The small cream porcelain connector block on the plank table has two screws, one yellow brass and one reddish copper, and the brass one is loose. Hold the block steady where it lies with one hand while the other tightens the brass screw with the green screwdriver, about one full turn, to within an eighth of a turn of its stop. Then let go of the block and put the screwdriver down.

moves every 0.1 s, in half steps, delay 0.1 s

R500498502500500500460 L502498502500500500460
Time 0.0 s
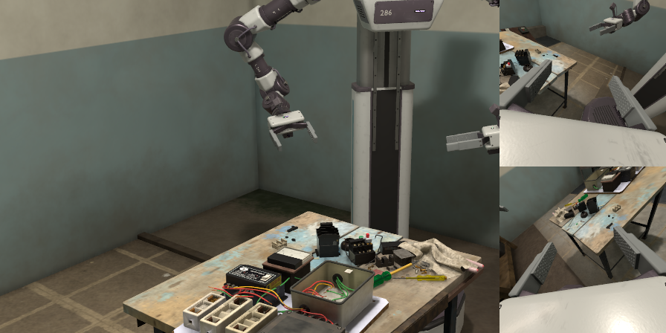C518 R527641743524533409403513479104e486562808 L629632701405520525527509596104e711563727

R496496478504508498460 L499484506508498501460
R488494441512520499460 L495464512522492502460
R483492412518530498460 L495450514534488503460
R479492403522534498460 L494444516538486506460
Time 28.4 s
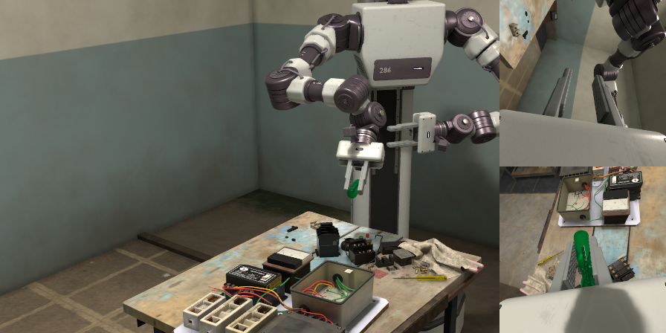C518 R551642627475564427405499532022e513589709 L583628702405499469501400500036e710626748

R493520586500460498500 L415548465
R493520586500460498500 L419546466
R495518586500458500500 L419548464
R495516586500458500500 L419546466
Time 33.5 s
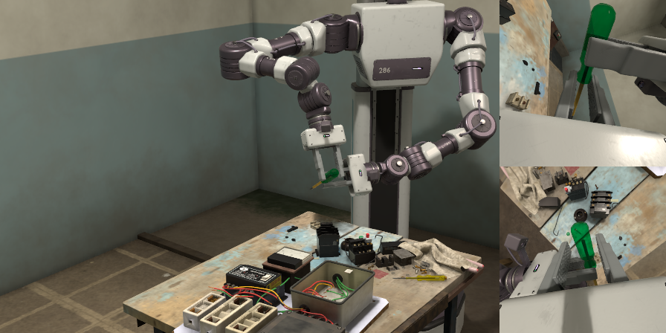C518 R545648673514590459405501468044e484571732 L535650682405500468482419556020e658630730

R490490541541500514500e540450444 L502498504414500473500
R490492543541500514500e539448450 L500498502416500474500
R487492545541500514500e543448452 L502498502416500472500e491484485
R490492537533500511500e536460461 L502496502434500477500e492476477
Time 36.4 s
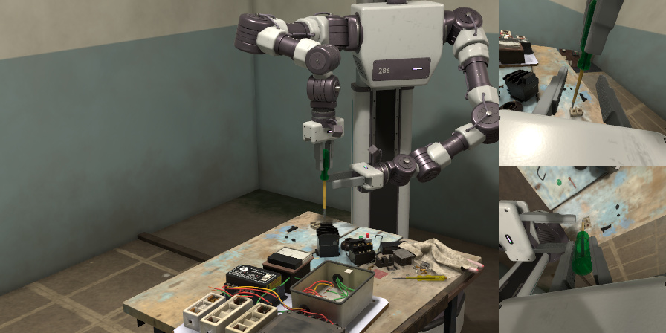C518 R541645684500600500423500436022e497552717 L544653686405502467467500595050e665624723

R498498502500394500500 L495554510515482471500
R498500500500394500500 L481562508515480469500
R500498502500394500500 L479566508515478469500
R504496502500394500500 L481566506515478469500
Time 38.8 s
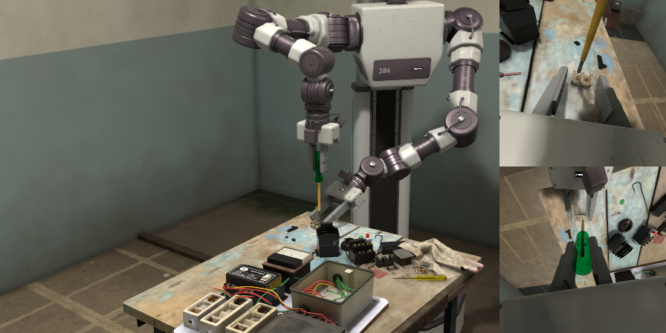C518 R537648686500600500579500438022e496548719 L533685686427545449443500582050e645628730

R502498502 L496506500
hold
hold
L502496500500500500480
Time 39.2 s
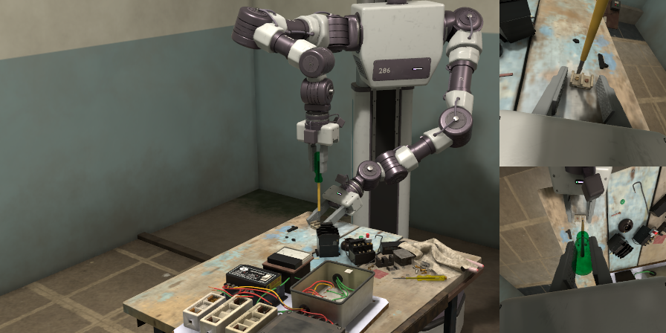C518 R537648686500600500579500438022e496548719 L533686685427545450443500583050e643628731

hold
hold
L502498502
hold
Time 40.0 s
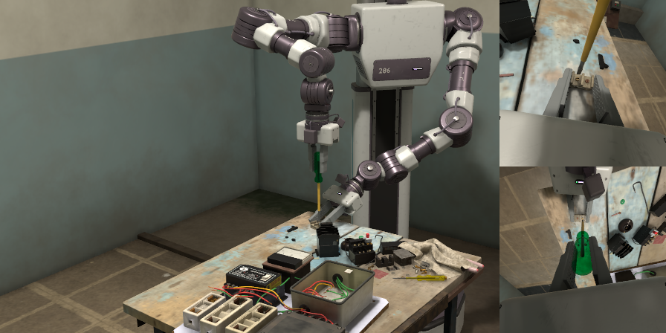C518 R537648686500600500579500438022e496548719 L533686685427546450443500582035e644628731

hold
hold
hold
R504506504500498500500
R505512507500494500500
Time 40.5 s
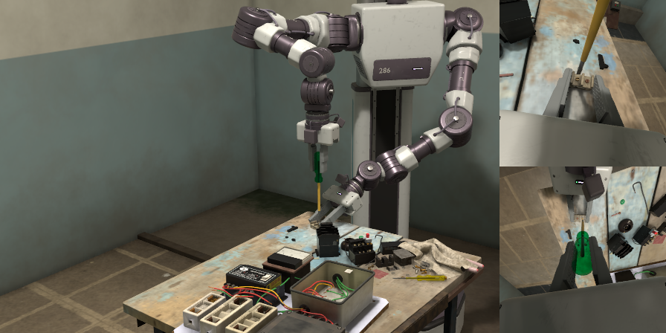C518 R537648686500600500579500438022e496548719 L533686685427545450443500582035e643628731

R504512504
R500508502 L502502502500500500500
R498504500
R498504500
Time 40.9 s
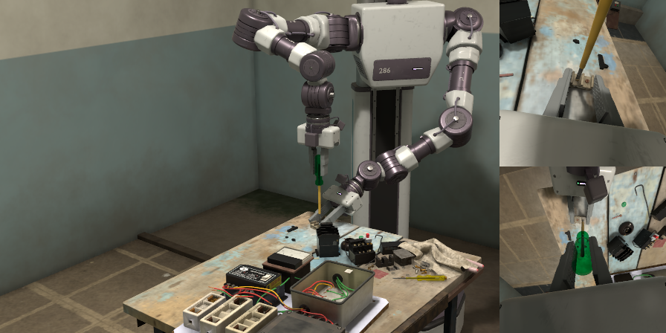C518 R537650686500600500580500440022e496550719 L533686685426545450443500582035e643628731

R498502500
R498502500
Re507496495
R498504498
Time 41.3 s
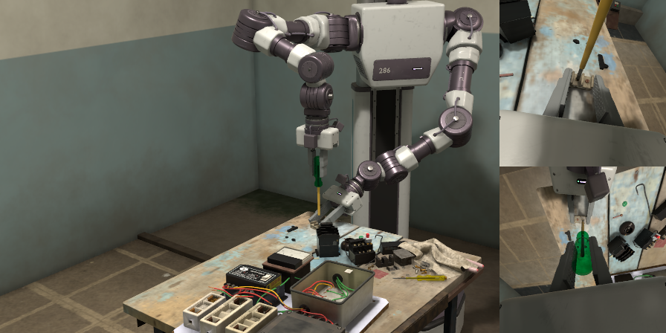C518 R537651686501600500580499440022e496550719 L533686685426545449443500582035e643628731

R500504500
R500506502
R502508502
hold
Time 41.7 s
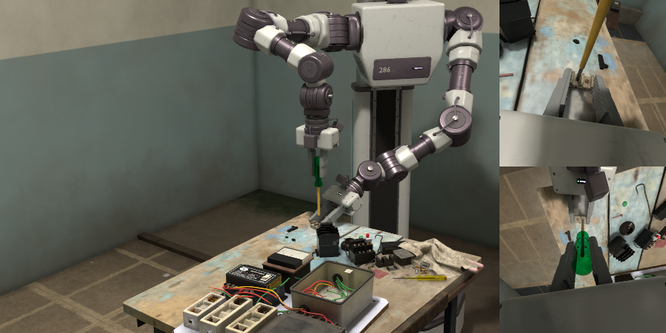C518 R537651686501600501580500440022e496549718 L533686685426545450443500582035e643628731

hold
hold
R500508502
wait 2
R500504502
R500500504
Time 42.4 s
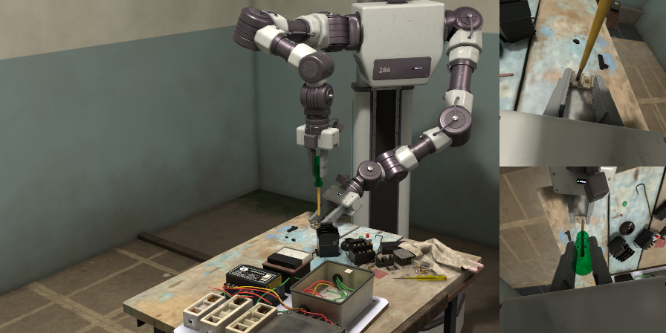C518 R537651686501600500580500440022e496549718 L533686685426545449443500582035e643628731

R500500502
R498500500
R498500498500500502500e509494493
R498500498e507490495
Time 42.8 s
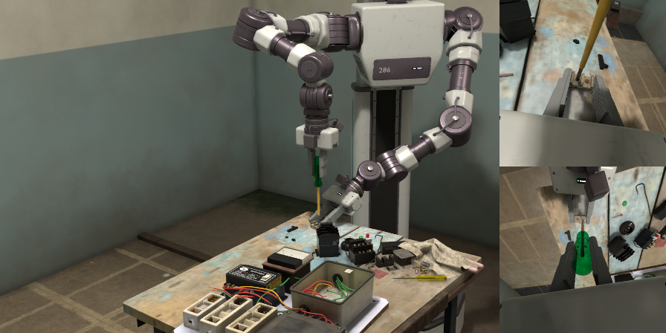C518 R536651686501600501580500440022e496549718 L533686685426545449443500582035e643628731

R500498498e504494496
R500500500e502498498
hold
R502500502
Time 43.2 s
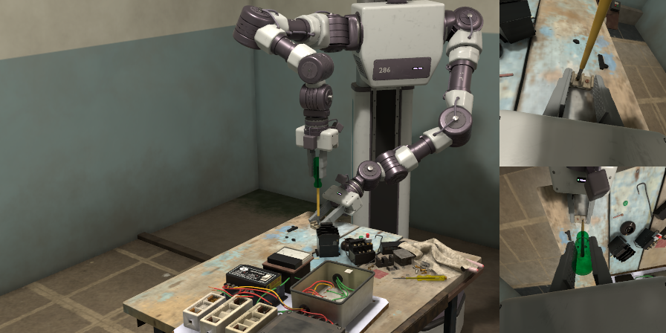C518 R536651686501600501580500440022e497548718 L533686685426545449443500582035e643628731

R502502502
R502502502
R502502502
hold
hold
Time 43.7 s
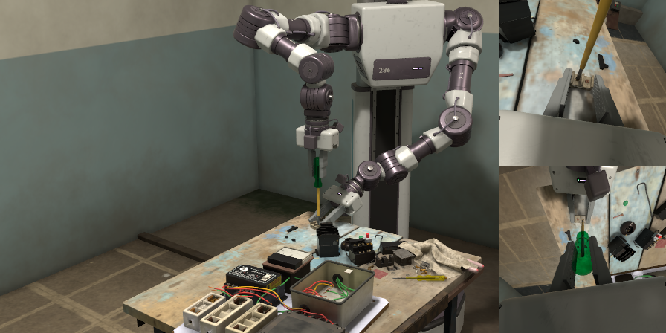C518 R536651686500600500580500440022e497547718 L533686685426545449443500582035e643628731

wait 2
R502502502500546500500
R502502502500592500500
R500504502500614500500
R500504502498616500500
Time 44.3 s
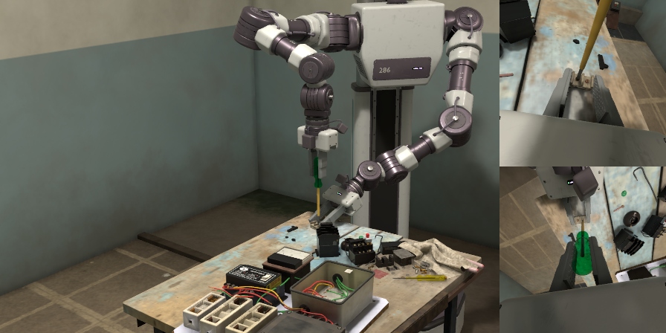C518 R537651686500600501559500419022e497549718 L533686685426545450443500582035e643628731

R500504502498616502500e498510500
R500504502500618502500
R500504502500618502500 L502502502
R500504502500616502500
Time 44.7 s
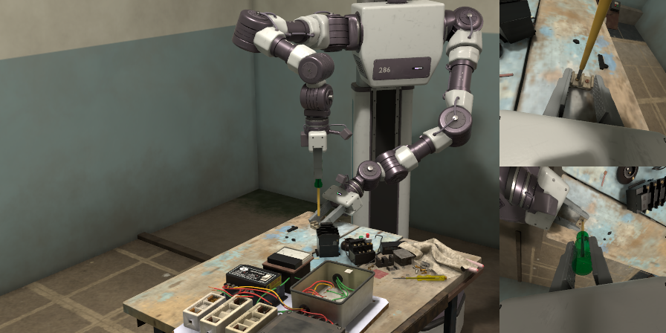C518 R537651686500600500482501402022e496550718 L533686685426545450443500582035e643628731

R500504502500616502500e498512500
R500504502500618502500
R500504502500618502500
R498504502500618502500e498510500
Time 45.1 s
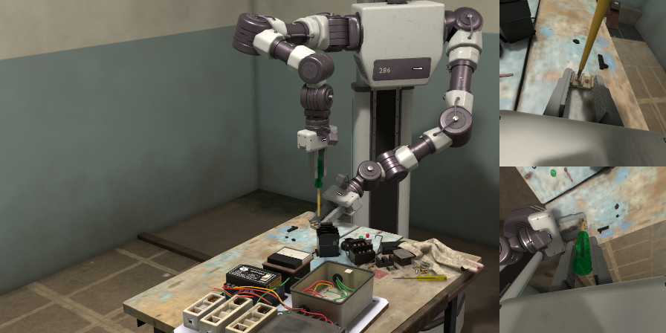C518 R537651686500600500416501446022e495553719 L532686685426545450443500582035e643628731

R498504504500618502500
R500504504500618502500
R500504504500616502500
R498504502500618502500e498508500
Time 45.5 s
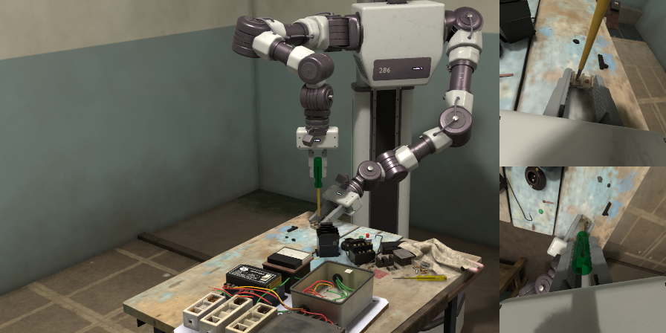C518 R537651686501600500403501524022e494555719 L532686685426545450443500582035e643628731

R498504502500616500500
R500504502502618502500
R500504504502618502500
R500504504502618502500e502506496
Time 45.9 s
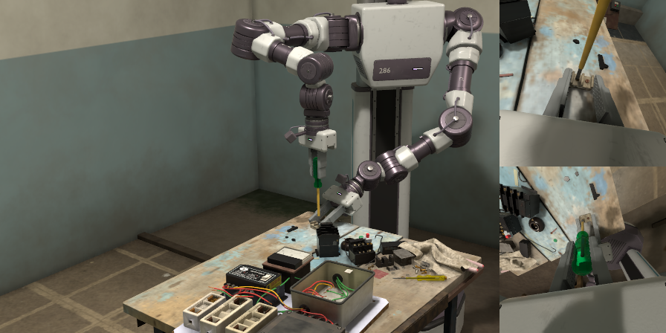C518 R537651686501600500451500587022e494556720 L532686685426545450443500582035e643628731

R500504504500616500500e502492498
R500504504500618500500
R500504504502616500500e504500496
R500504502502618500500
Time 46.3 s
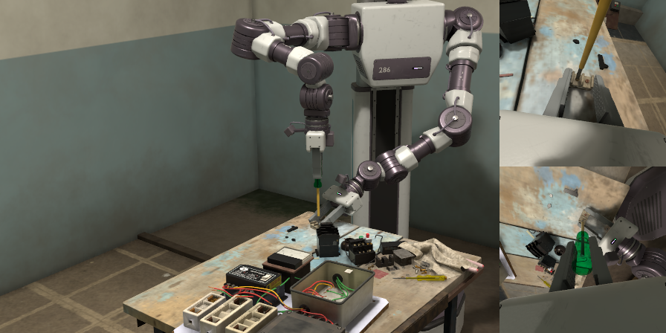C518 R537651686501600499540500592022e494556720 L532686685426545450443500582035e643628731

R502504502502618500500
R502504504502618500500e502510498
R502504504500618500500e502496498
R502504504500614500500
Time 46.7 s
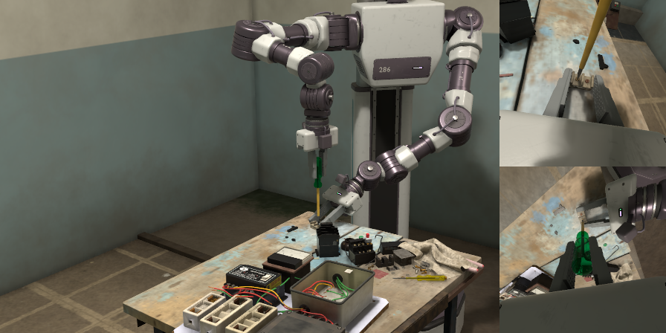C518 R537651686500600500590500543022e494557720 L532686685426545450443500582035e643628731

R502504502500596500500
R500504502500576500500e502504498
R500504502500554500500
R500504502500538500500
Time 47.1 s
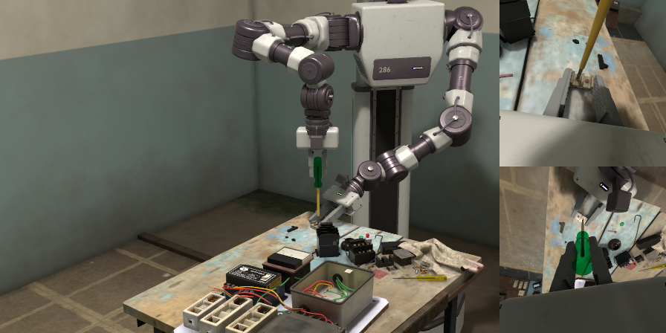C518 R537651686500600500598500478022e494556719 L532686685426545450444500583035e643627731

R502504502500522500500
hold
hold
hold
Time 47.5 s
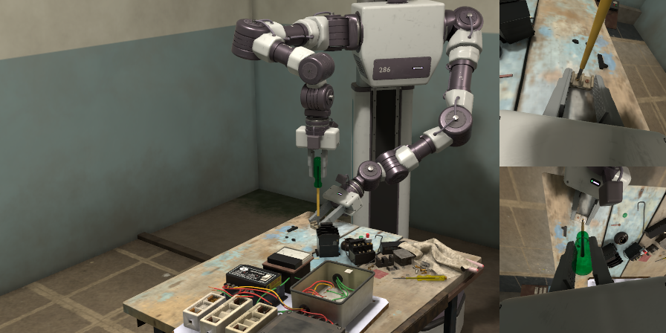C518 R537651686500600500593500463022e494556719 L532686685426545450444500583035e643627731

R502504502500476498500
R502500502500454498500
R502482502500460500500
R502462502e502472502
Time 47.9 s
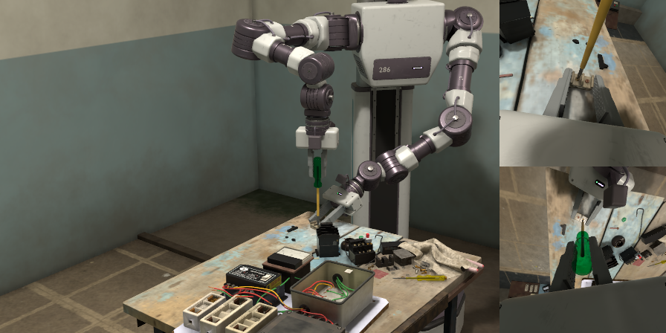C518 R536651686500600500597500477022e494556719 L532686685426545450444500583035e643627731

R502462502e500468504
hold
hold
hold
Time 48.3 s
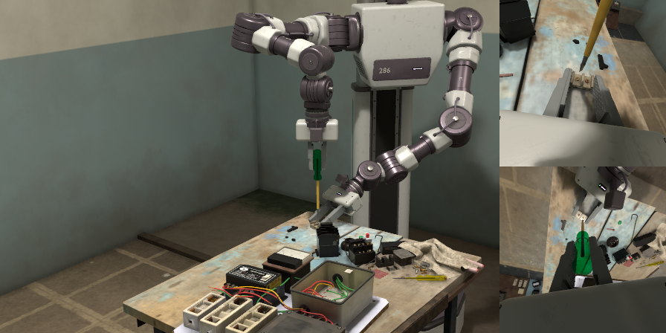C518 R536646686500600500599500484022e494551720 L532686685426545449443500582035e643628731

hold
hold
L502502502500500500514
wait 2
R502498502
hold
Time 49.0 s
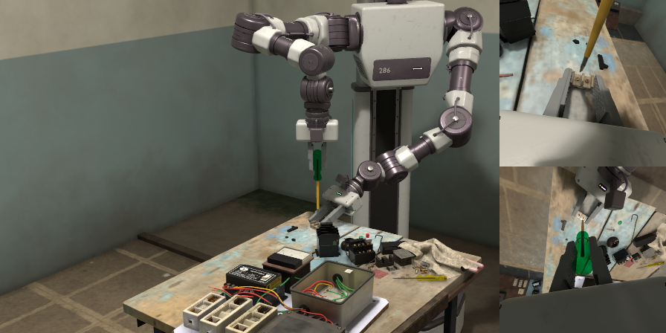C518 R536646686500600500599500484022e494551720 L532685685426545449443500582035e643628731

hold
hold
hold
R502498500500478500500 L515484508
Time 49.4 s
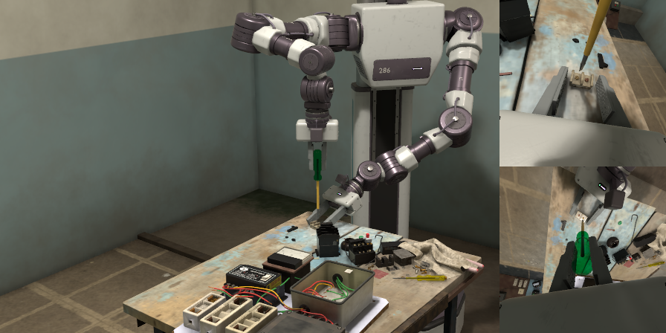C518 R536646686500600500599500484022e494551720 L533686686426545450443500582049e643628731

R502498500500438500500 L540456524
R504498502500406500500 L563436532502500498500
R504496504498396500500 L573432533505498494500
R502496502498396500500e504492498 L578436524507498489510
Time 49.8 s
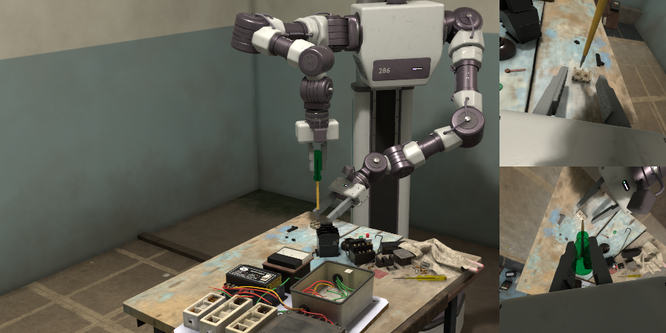C518 R537646686500600500595500530022e494551720 L541677690427547450443500582050e658626726

R500498502500394500500 L584442520514498481500
R500498502500394500500 L589444513516496479500
R502498502500394500500e502492498 L591444511516496478500
R502498502498396500500 L591446513516496478500e545456470
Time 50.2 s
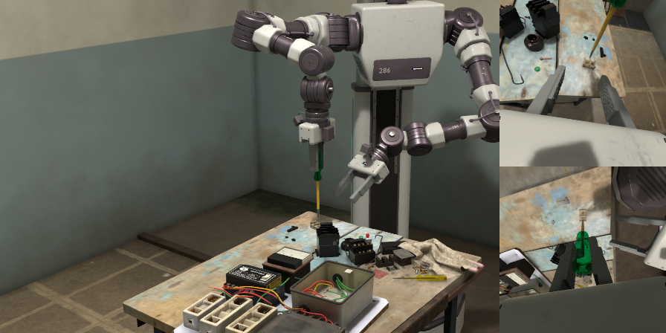C518 R536646686500600500557500582022e494550720 L556667694434558453441499581060e671622722

R502496502498394500500 L593444513516496478500e527430450
R500498502500394500500 L589448511514496479500e510416443
R500498502500394502500 L580456506512496479500
R502498500500394502500 L560470504510496485500
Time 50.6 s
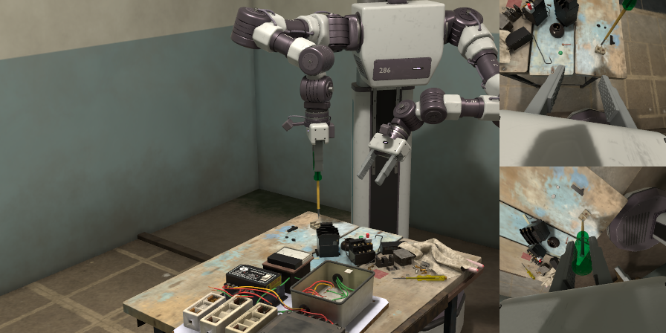C518 R536646686500600500477500597022e495548720 L576655696445572458439499579060e678606711

R502496502498394500500 L532484501507498491500
R488490495498416502500e495488506
R464480480494454503500e491486513
R451482471485482507500e484492521
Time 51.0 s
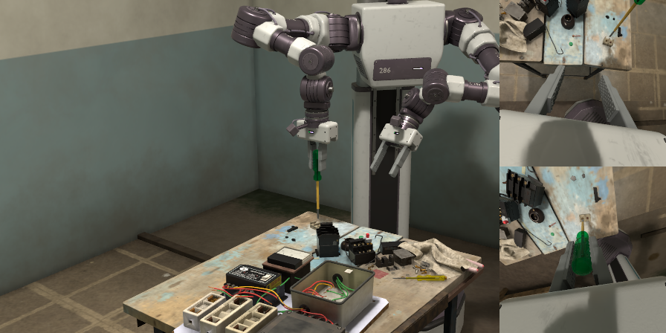C518 R536646685500600499426500567022e495547720 L582652696449576460438500579060e678601709

R455498471477490512500e482502520
R461514472470488517500e480520518
R459522468466488519500e476538520
R453526465466488517500
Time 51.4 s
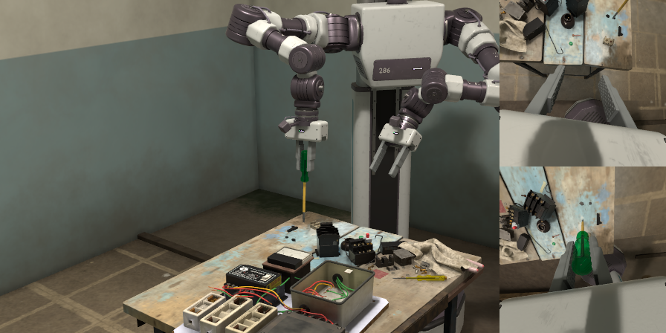C518 R526645679493599485418503557022e491547724 L582652696450577461438500579060e677601709

R451528465466488517500
R453528465464488517500e470548537
R453526465464488517500e468552541
R453524465464488517500e467552547
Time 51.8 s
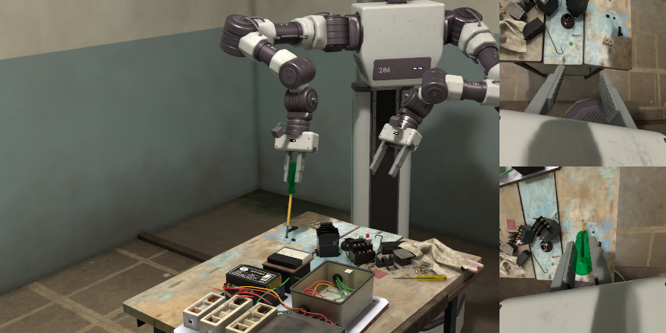C518 R517651671485591462413506549022e485555730 L582652696450577461438500579060e677601709

R455522467466488517500e471546547
R455524467464488517500e471542549
R455522467464488517500e475546552
R453520469464488517500e481548546
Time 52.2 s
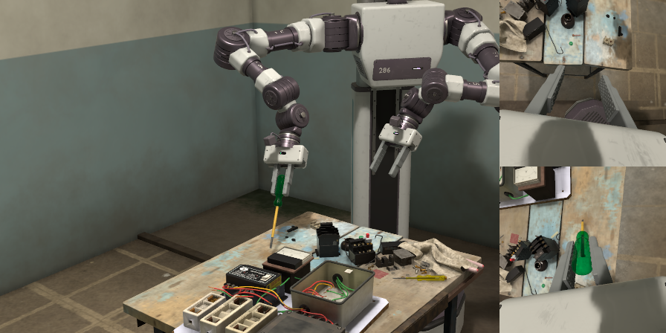C518 R507657664479577440408506539022e480565739 L582652696450577461438500579060e677601709

R453518469464488517500e491552533
R455516469464488517500e500554518
R459516470464486517500e510562503
R464520476468488515500e517560490
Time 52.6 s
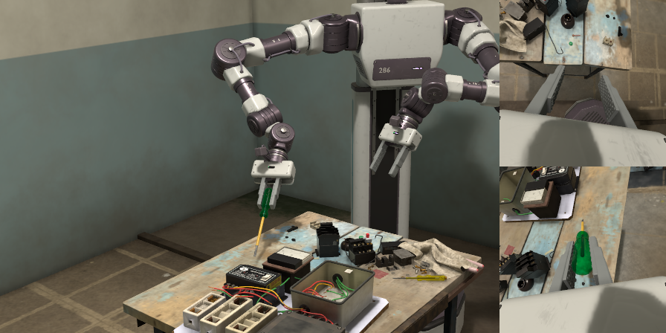C518 R498662657477559423405503531022e477575746 L582652697450577461438500579060e677601709

R472530481475492512500
R481544490483494506500
R494556499
R503560508498500502500e525554488
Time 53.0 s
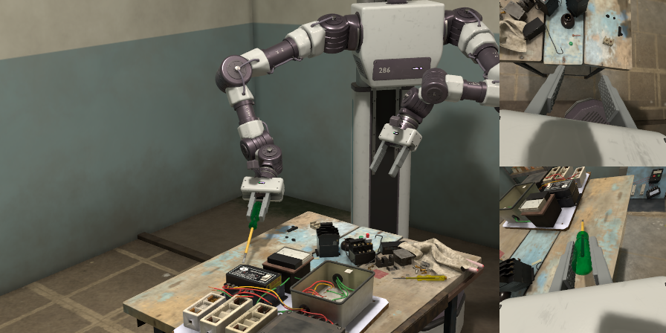C518 R491669653478543413403500524022e481586743 L582652696450577461438500579060e677601709

R507558515e522552498
R508562521e522546496
R506564519
R505550515
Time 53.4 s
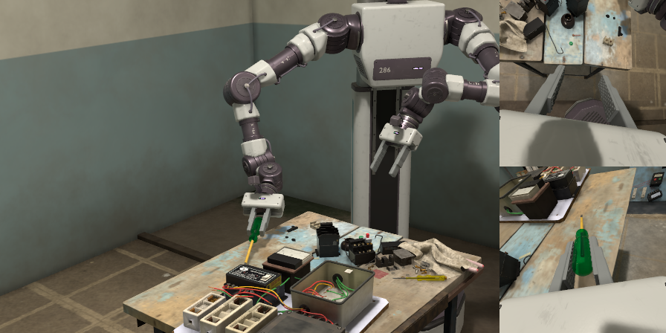C518 R492680655478538410403500524023e488599742 L582652697449577461438500579060e677601709

R503530508
R503514506508498499511
hold
R503508506510500497500
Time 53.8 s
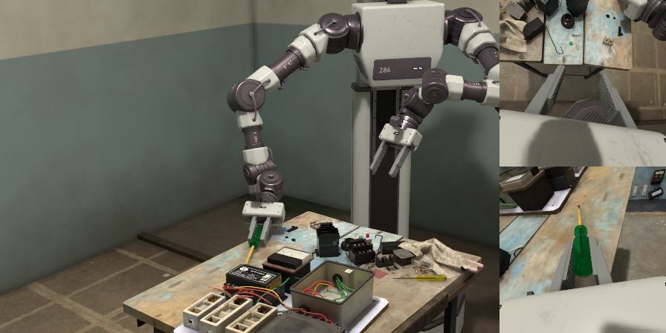C518 R492685655478538410403500524022e489601742 L582652697449577461438500579060e677601709

hold
hold
hold
R502498500500500500500
